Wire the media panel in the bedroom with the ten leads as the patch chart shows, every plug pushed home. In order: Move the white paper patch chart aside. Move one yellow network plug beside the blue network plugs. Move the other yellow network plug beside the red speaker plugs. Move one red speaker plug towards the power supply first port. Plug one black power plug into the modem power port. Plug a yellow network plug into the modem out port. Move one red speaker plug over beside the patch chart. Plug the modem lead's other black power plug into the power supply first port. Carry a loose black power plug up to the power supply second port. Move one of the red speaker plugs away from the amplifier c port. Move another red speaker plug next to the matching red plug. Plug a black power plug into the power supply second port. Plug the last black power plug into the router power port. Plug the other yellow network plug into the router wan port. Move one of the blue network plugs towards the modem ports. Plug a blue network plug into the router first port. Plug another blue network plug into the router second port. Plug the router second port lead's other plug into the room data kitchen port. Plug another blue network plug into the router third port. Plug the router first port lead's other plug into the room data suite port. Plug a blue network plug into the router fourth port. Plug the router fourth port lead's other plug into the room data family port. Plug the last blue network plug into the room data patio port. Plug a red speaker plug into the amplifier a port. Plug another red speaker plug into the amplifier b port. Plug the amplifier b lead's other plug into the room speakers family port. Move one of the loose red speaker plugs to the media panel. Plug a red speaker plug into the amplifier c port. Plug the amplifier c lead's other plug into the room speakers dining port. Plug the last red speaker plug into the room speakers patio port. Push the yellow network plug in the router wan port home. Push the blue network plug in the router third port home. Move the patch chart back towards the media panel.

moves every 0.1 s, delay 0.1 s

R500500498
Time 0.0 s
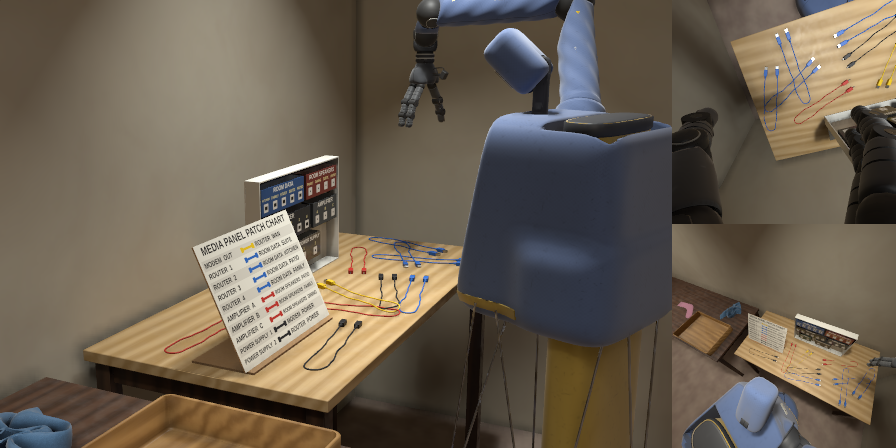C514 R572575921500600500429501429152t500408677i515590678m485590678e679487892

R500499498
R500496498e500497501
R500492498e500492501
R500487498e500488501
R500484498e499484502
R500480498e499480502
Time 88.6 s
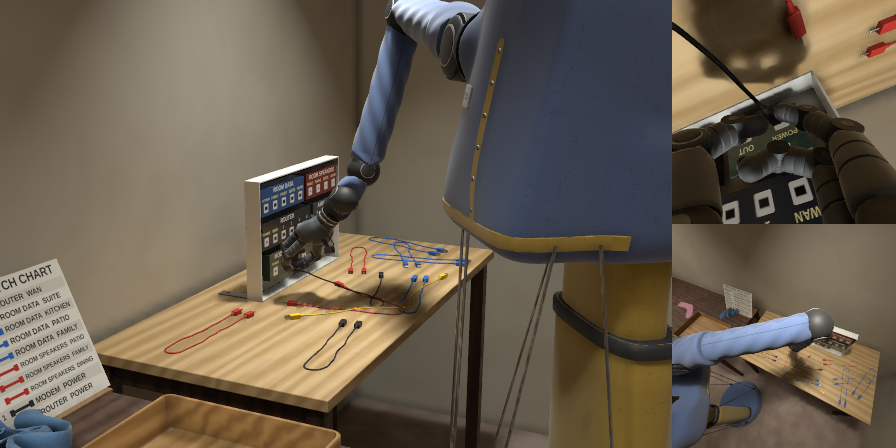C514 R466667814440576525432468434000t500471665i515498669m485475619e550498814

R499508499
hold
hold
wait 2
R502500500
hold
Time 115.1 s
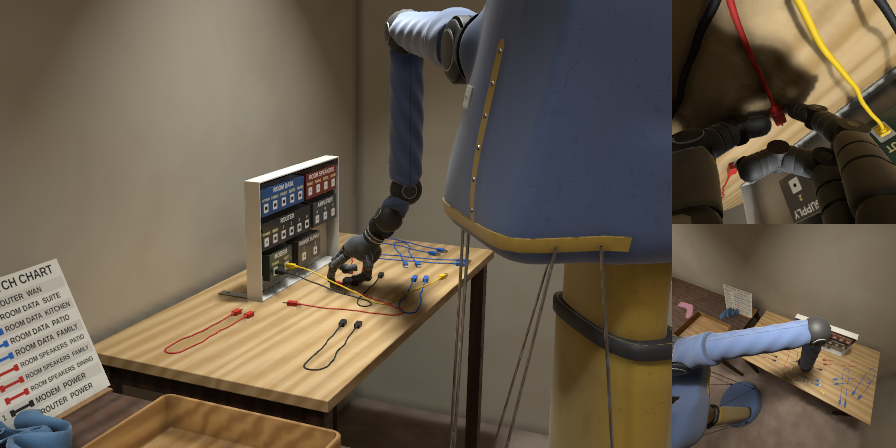C514 R503683839447577535416456469000t500474663i515513678m485475619e549507815

Rt500499506
Rt500495506i500483491
R500500499t500499503i500480489
Rt500499502i500482490
Rt500501500i500482488
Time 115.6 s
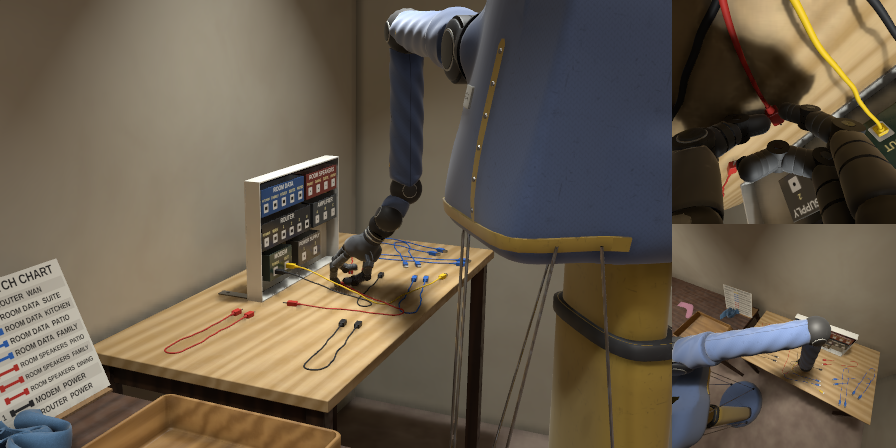C514 R503683839447577535416456469000t500473668i515502672m485475619e549506815

Rt500503497i500478485
Rt500505495
Rt500506495
Rt500510494
Rt500514494
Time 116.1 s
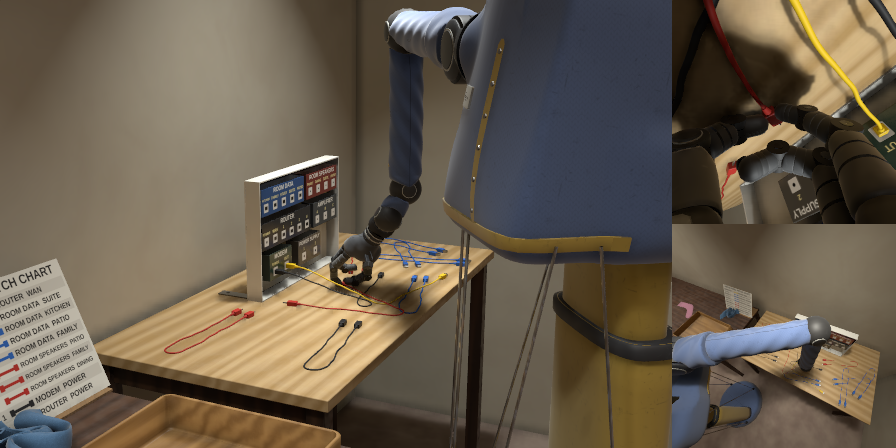C514 R502683839447577535416456469000t500471665i515498670m485475619e549507815

Rt500518493
Rt500521493
hold
hold
hold
hold
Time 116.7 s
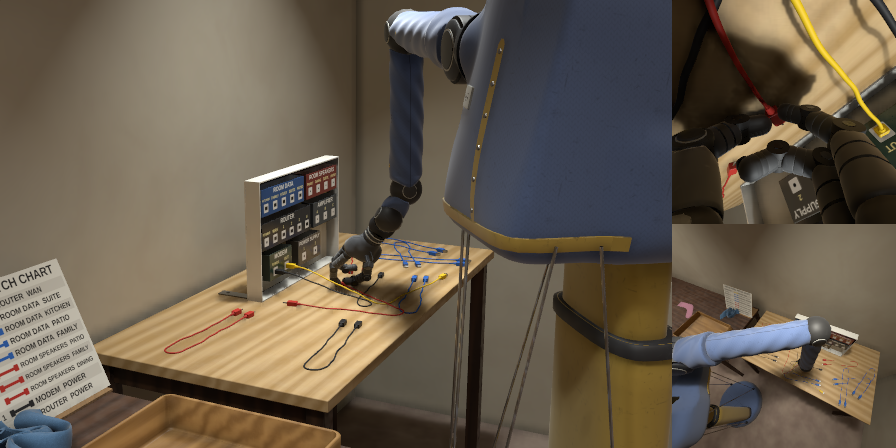C514 R503683839447577535416456469000t500475666i515502671m485475619e549507815

hold
Re505501501
hold
hold
Re506501501
R500500499
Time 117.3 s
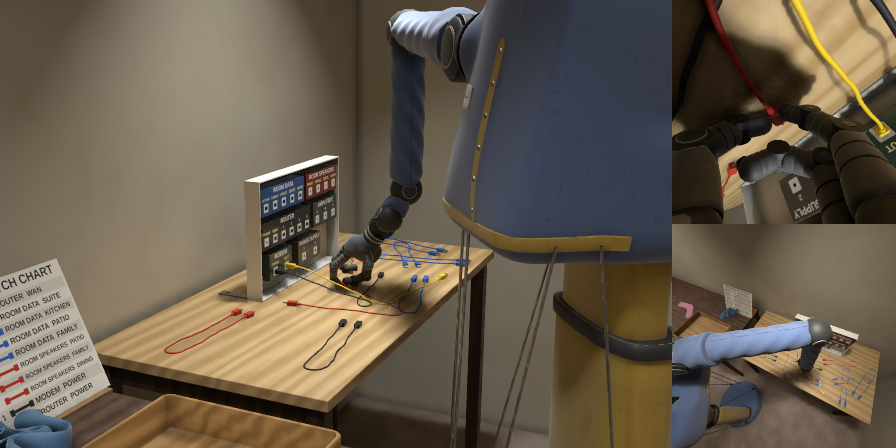C514 R503683839447577535416456469000t500475666i515502671m485475619e550507815

hold
R501500500e505501501
Re505501501
hold
R501500499e506501501
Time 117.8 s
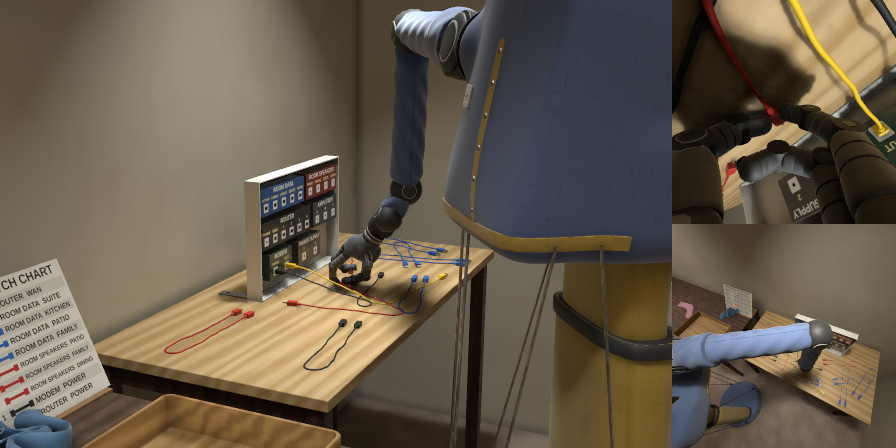C514 R503683839447577535416456469000t500475666i515502671m485475619e553507815

Re507501501
hold
R501500499
Re506501501
hold
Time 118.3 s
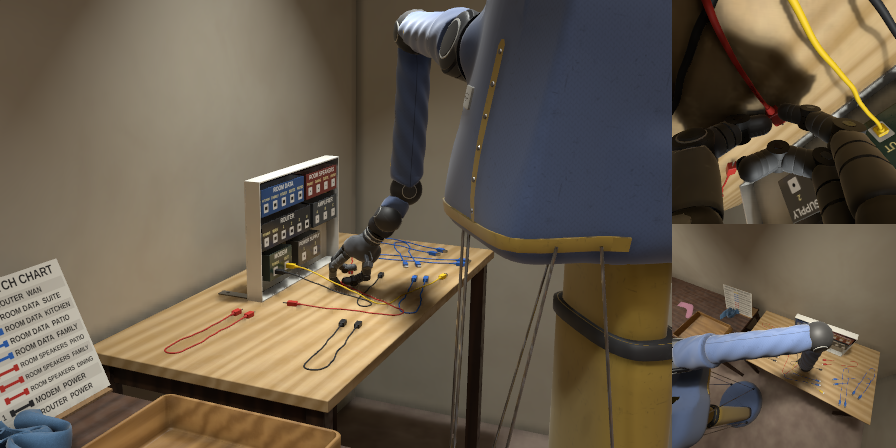C514 R503683839447577535416456469000t500475666i515502671m485475619e555507816

hold
Re507502501
hold
R500499499
Re507501501
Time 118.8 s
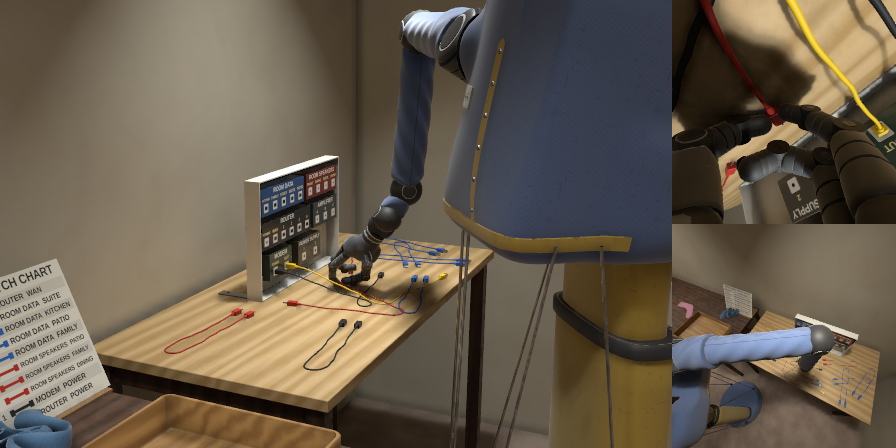C514 R503683839447577535416456469000t500475666i515502671m485475619e559507816

hold
R499500499
Re507502501
hold
R500499499500499500500e509501501
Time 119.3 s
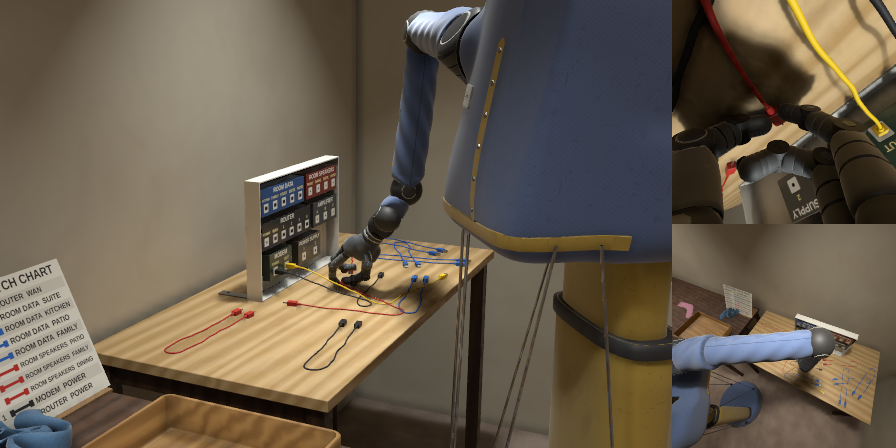C514 R503683839447577535416456469000t500475666i515502671m485475619e563508817

Re506503500
R500499500
R502497500e507499501
R500486500e510491500
R500479498e516483500
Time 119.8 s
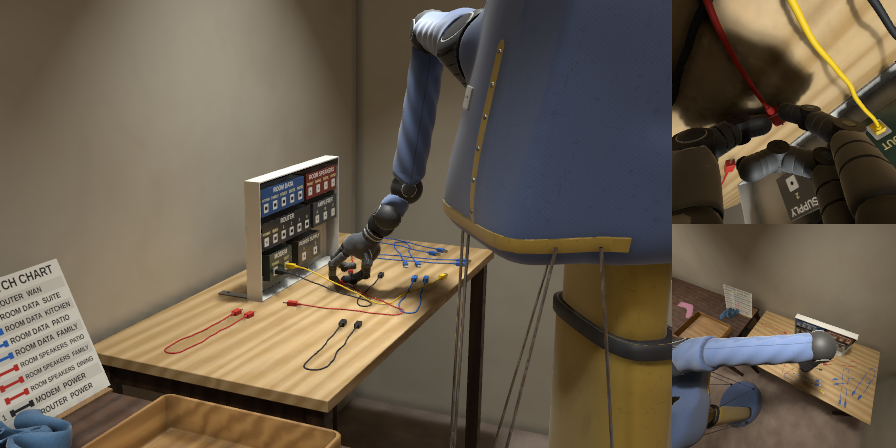C514 R503681839447577535416456469000t500475666i515502671m485475619e566507817

R503472495500499499500
R506460492500497500500
R514460481500492500500
R520459473500488500500
R524461467500486500500
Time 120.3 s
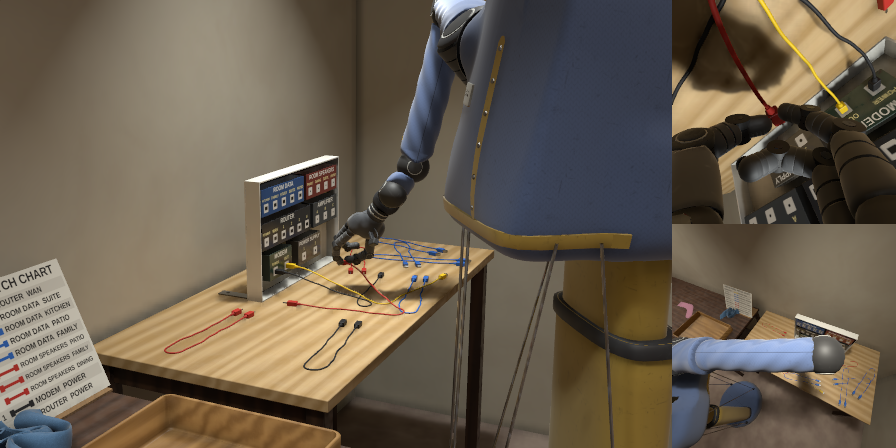C514 R506664833445577531418457463000t500475666i515502671m485475619e580493815

R523462465499485501500
R521463463499484501500
R517463461499484501500
R511464458499484500500
R504466456499484500500e514468485
